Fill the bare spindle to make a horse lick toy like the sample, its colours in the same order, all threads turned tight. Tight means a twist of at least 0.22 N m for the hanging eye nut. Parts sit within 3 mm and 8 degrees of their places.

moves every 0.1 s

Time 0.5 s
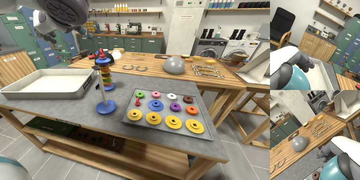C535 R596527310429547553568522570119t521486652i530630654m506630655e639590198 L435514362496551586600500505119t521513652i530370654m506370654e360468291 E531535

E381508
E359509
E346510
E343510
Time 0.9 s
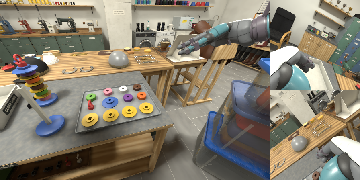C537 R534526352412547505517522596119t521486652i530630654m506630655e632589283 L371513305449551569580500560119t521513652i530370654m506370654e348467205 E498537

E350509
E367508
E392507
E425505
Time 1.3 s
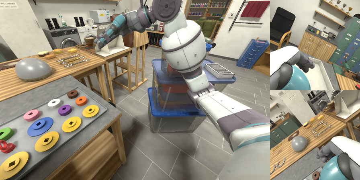C539 R458525352425547454460522589119t521486652i530630654m506630655e578588350 L349512222419551528533500595119t521513652i530370654m506370654e387466126 E463539

hold
hold
hold
hold
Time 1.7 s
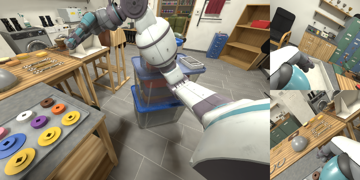C540 R441525346432547444448522582119t521486652i530630654m506630655e560588361 L352512202416551516519500598119t521513652i530370654m506370654e403466112 E455540

hold
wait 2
R500499500 L500499500
R500496500e503494500 L500496500e503494500
R500491499e505488500 L501491499e505487500
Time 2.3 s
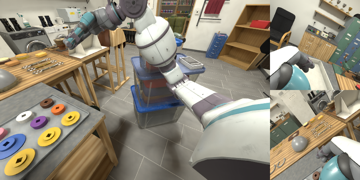C540 R441525346432547444447522582119t521486652i530630654m506630655e560587361 L352511201416551516519500598119t521513652i530370654m506370654e404466112 E455540

R501485499e506482500 L501486499e506481500
R501481500e506479499 L501481499e506477501
R501478500e505475499 L501477500e507474501
R500474500e503473500 L500474500e508473500
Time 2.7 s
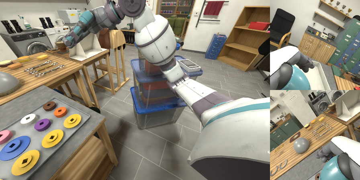C540 R439524347432547444447522582119t521486652i530630654m506630655e560587363 L351511202416551516519500598119t521513652i530370654m506370654e405465113 E455540

R500474500e501473501 L500474500e508474500
R500476500e502476500 L500477500e506475500
R500479499501500500500e503478499 L500479500e505476500
R500479500e503478499 L500479500501500501500e505477500
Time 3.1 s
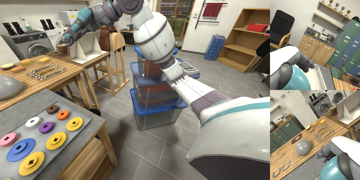C540 R438522348432547444447521582119t521486652i530630654m506630655e559584364 L349509204416551516519500598119t521513652i530370654m506370654e407463115 E455540

R500480500e503479498 L500480500e504478500
R500479500e503479498 L500480500500500500500e504477500
R500479500e503479498 L500480500e504476501
R500478500e503478498 L501478500e504476500
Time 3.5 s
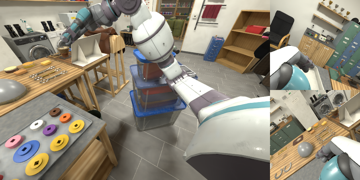C540 R436522350432547444447521582119t521486652i530630654m506630655e559584365 L348510205415551516519499598119t521513652i530370654m506370654e407462117 E455540

R500477500e503477498 L501477499e505475500
R500476500500500501500e503476498 L500476499e505474500
R501479500e504477497 L500479500e504474501
R501479500e503477497 L500479500e504475501
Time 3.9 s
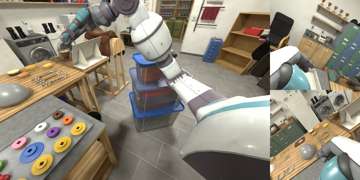C540 R435523352432547444447521582119t521486652i530630654m506630655e558584367 L346510207415551516519499598119t521513652i530370654m506370654e407461119 E455540

R500478500e502476498 L500478500e505475500
R500479499e503477497 L500479500e504475500
R500480499e504477496 L501481499e504474501
R500479500e504476496 L501479499501500501500e505473501
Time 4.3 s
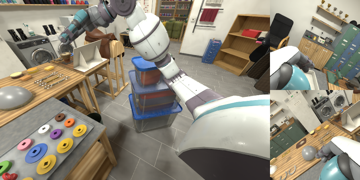C540 R432524354431547444447521582119t521486652i530630654m506630655e557584368 L343511210415550516519499598119t521513652i530370654m506370654e406460122 E455540

R501479500e504476495 L501479500e505472502
R501479500e505476495 L500479500e505471503
R500481500e505475494 L500480500e505471503
R499482500e506476493 L500482501e504471504
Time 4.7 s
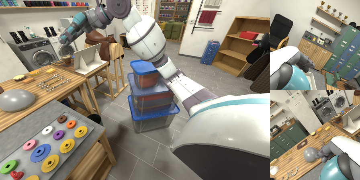C540 R429525358432547444447521582119t521486652i530630654m506630655e555584369 L340513213415550517518499598119t521513652i530370654m506370654e405458126 E455540

R499486501e507479492 L499485501499500499500e503471506
R499492502500500499500e508483491 L498490501e502473507
R499499502e505491493 L499497502e501483506
R498503502499500499500 L499501502e500493504
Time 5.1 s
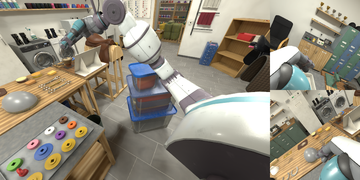C540 R423532363432547444447522582119t521486652i530630654m506630655e553586371 L335519219415551516518500598119t521513652i530370654m506370654e401456135 E455540

L499502501499500499500
R500497500 L499498500
hold
hold
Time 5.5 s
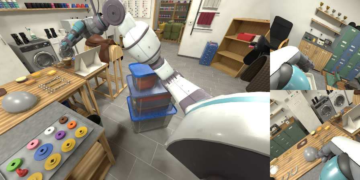C540 R424532363432547443447522582119t521486652i530630654m506630655e553587370 L335519219416552516518500598119t521513652i530370654m506370654e401456135 E455540

hold
B499497504
B497493510
B496488516
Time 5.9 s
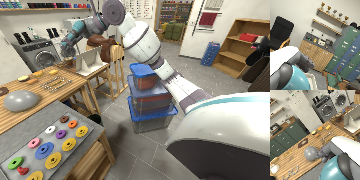C540 R424532363432547443447522582119t521486652i530630654m506630655e554586370 L335519218416552516518500598119t521513652i530370654m506370654e402456135 E455540

B495484522
B493480528
B491476533
B491473538
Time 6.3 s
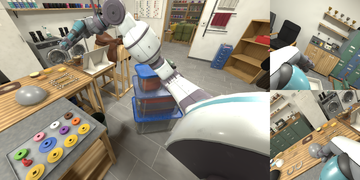C540 R424532363432547443447522582119t521486652i530630654m506630655e554586369 L335519218416552516518500598119t521514652i530370654m506370654e399456136 E455540

B490470542
L501499501 B489467546
B489465548
B488463551
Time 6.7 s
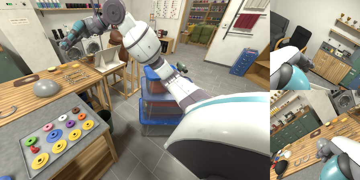C540 R424532363432547443447522582119t521486652i530630654m506630655e554586369 L335519219416551516519500598119t521514652i530370654m506370654e398456136 E455540

B488462553
B488461554
B488461554
L499500501500500500500 B487461553
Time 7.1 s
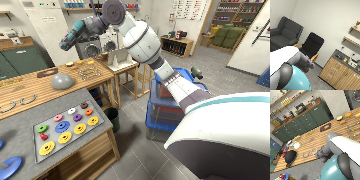C540 R424532363432547443447522582119t521486652i530630654m506630655e553586371 L335519219416551516519500598119t521513652i530370654m506370654e401456135 E455540

B488462552
B488463551
B489465548
B489468545
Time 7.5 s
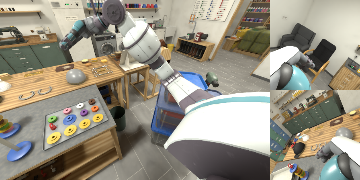C540 R424532363432547443447522582119t521486652i530630654m506630655e554586369 L335518219416551516519500598119t521513652i530370654m506370654e398456136 E455540

B490471541
B491474536
B493477531
R499500500 B494481526
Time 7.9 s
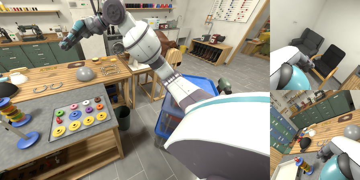C540 R424532363432547443447522582119t521486652i530630654m506630655e553586370 L335518219416551516519500598119t521513652i530370654m506370654e399456135 E455540

B495486521
B496490514
B498494508
hold
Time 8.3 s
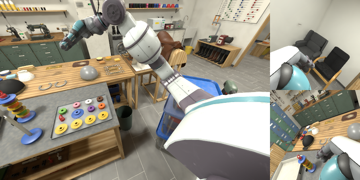C540 R424532363432547443447522582119t521486652i530630654m506630655e553586370 L335518219416551516519500598119t521513652i530370654m506370654e401456135 E455540

hold
hold
L500500500
hold
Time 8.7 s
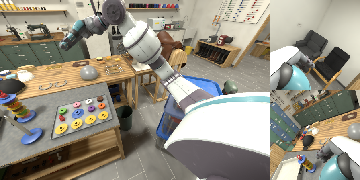C540 R424532363432547443447522582119t521486652i530630654m506630655e553586370 L335519219416551516519500598119t521513652i530370654m506370654e401456135 E455540

hold
hold
hold
hold
E505501
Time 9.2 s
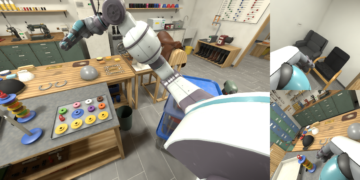C540 R424532363432547443447522582119t521486652i530630654m506630655e553586370 L335518219416551516519500598119t521513652i530370654m506370654e401456135 E455540

E525503
E557506
E591510
E614512
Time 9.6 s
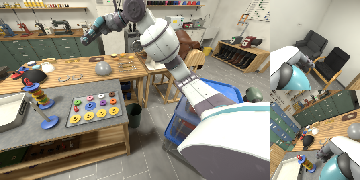C541 R450531375423547457463522590119t521486652i530630654m506630655e579586357 L336518249420551531537500593119t521514652i530370654m506370654e385456155 E466541

E622513
E611512
E584509
hold
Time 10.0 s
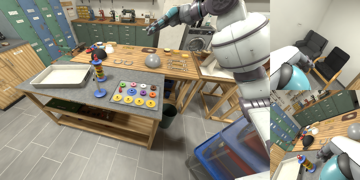C544 R522530380412547498509522597119t521486652i530630654m506630655e628585305 L363517321444551565575500566119t521513652i530370654m506370654e363454215 E493544

hold
hold
hold
hold
hold
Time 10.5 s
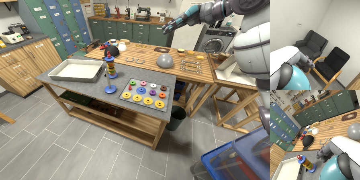C545 R534530378412547504517522596119t521486652i530630654m506630655e634585295 L370517331449551569580500560119t521513652i530370654m506370654e362454225 E498545

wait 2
Ri498500500m500485500
Ri495500500m500452488
Ri493500499m502431459
Ri494500499m503444442
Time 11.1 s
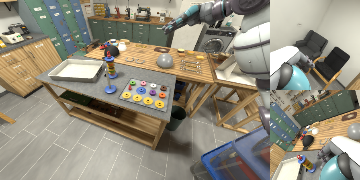C545 R534530378412547504517522596106t521486652i527629653m506596649e634585295 L370517331449551569580500560119t521514652i530370654m506370654e362454225 E498545

Rm503473453
hold
Rm500499493
hold
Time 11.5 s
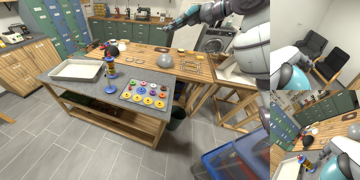C545 R534530378412547504517522596085t521486652i522629653m509555594e634585295 L370517331449551569580500560119t521513652i530370654m506370654e362454225 E498545

hold
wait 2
R500510504500502499500t500501500i499495501
R499521508500505498500t500504501i500489502
R498533512500508497500t500507501i500489502
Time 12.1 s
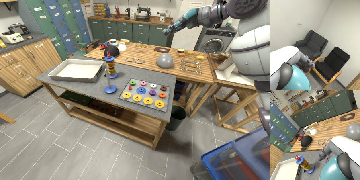C545 R534535380413548507520522595081t522488652i521624654m508555593e634586294 L370517331449551569580500560119t521513652i530370654m506370654e362454225 E498545

R497541516500511496500t500509501i500491501
R497546518499512496500
R497547518499512496500t500506500
R497548519500512495500t500503500
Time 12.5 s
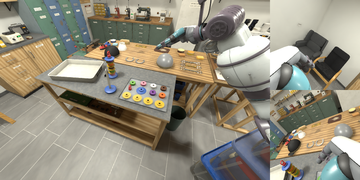C545 R533554387418553521537522590067t522497653i521615655m508555593e633593291 L370517331449551569580500560119t521514652i530370654m506370654e362454225 E498545

R496548519500513495500t500505501i500495501m500500499
R496548519500513495500t500502500i499500500m500499500
R496548518500513495500i500501500e487518500
R496548519499513495500e486518501
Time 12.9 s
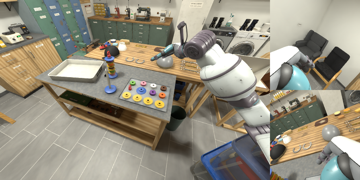C545 R532572395426559533552519583062t522501654i521613655m508554593e628601290 L370517331449551569580500560119t521513652i530370654m506370654e362454225 E498545

R495548519499512495500e483519502
R496548519500512495500m500501500e480520502
R496549519500513495500e478521502
R496548520500513495500e476521504
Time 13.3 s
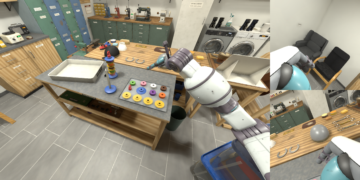C545 R531593404437564544567516572064t522501653i521615655m508554593e621610290 L370517331449551569580500560119t521514652i530370654m506370654e362454225 E498545

R495548520500513495500e475520505
R495550520499513495500e474520505
R495548520500513495500e472518506
R495548520500513495500e470517506
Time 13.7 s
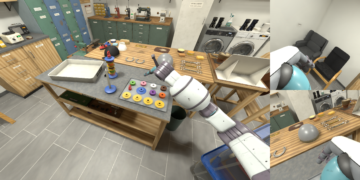C545 R530617414453569555582510557064t522501653i521615655m508555593e610617292 L370517331449551569580500560119t521514652i530370654m506370654e362454225 E498545

R495548520500513495500e469517506
R495548520500513495500e467515507
R495549520499512495500e466514507
R496547520499512496500e466512508
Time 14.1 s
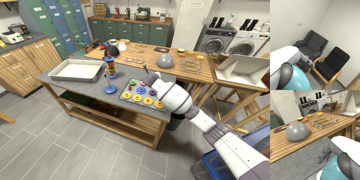C545 R529638423468572562591505541064t522501653i521615655m508555593e596624295 L370517331449551569580500560119t521514652i530370654m506370654e362454225 E498545

R496544518500511496500e467509508
R497533514500509496500e473506507
R497522509500506497500e480503506
R499512504500504499500
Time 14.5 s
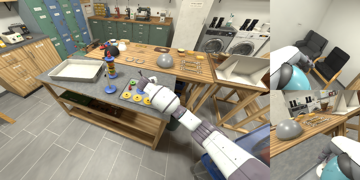C545 R529651429479573565595501530064t522501653i521615655m508555593e585627298 L370517331449551569580500560119t521514652i530370654m506370654e362454225 E498545

hold
hold
hold
R496505506t500502500
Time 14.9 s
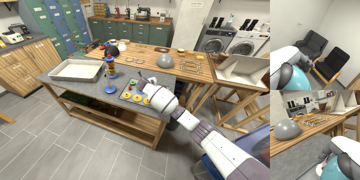C545 R528653430481573565596500528064t522501653i521615655m508555593e584627299 L370517332449551569580500560119t521514652i530370654m506370654e362454225 E498545

R491509513t500505500i500496500
R488511518
R487512520t500505500i500496500
R489512517t500505500i500496500
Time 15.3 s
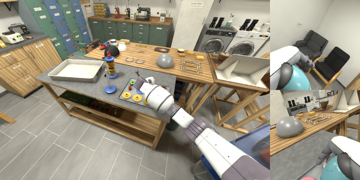C545 R524658437481574565596500528057t522505653i521611655m508555593e577626302 L370517332449551569580500560119t521514652i530370654m506370654e362454225 E498545

R491512513t499505500i500496500
R495512509t499505500i500496500e491497506
R496513505t500504500i500496500
R499514503t500504500i500496500
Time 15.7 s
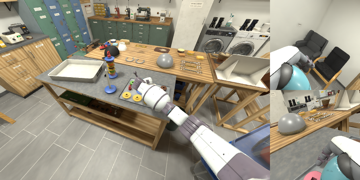C545 R521663441481574565596500528049t521511653i522606655m508555593e572625305 L370517331449551569580500560119t521514652i530370654m506370654e362454225 E498545

R499513502t500504500i500496500
R500507501t500504500i500496500
Rt500504500i500496500
Rt500504500i500496500
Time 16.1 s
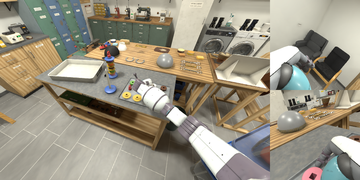C545 R521667441481574565596500528042t521516653i522602655m508555593e570626304 L370517331449551569580500560119t521514652i530370654m506370654e362454225 E498545

Rt500504500i500495500
Rt500504500i500495500
Rt500504500i500495500
Ri500495500
Rt500499500i500499500
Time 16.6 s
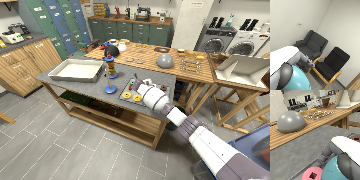C545 R521667441481573565596500528035t521519653i522595655m508555593e570626304 L370517331449551569580500560119t521514652i530370654m506370654e362454225 E498545

Rt500504499i500495499m500500499
Rt501510499i501490499m500499496
Rt501515498i502486498
Rm500500496
R500498500t501515498i502485498m500500496
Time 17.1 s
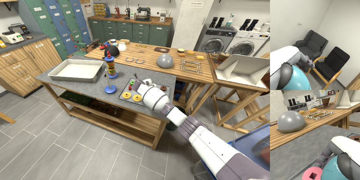C545 R521667441481573565596500528032t521521653i522594655m508554589e570626304 L370517331449551569580500560119t521514652i530370654m506370654e362454225 E498545

R500489500m500500496
R499478500m500500496
R496470499m500500496e505492506
R491468497500498500500
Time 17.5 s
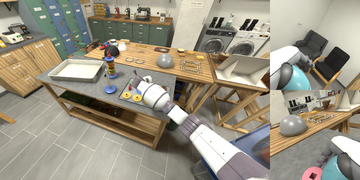C545 R520659441481573565596500528032t521521653i522593655m508554584e571624306 L370517331449551569580500560119t521514652i530370654m506370654e362454225 E498545

R484469496499493500500m500500496
R478472496499487500500
R474473495500483500500e515493503
R473474494500481500500m500501498e517492503
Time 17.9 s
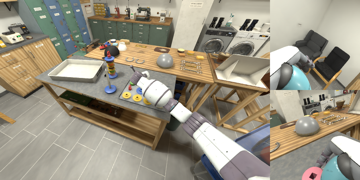C545 R510645439469574560589500546032t521521653i522593655m509554580e576622307 L370517331449551569580500560119t521513652i530370654m506370654e362454225 E498545

R473474494500481500500e515491503
R473473494500481500500e513490504
R473472494500481500500e513488506
R473473493500481500500e512487507
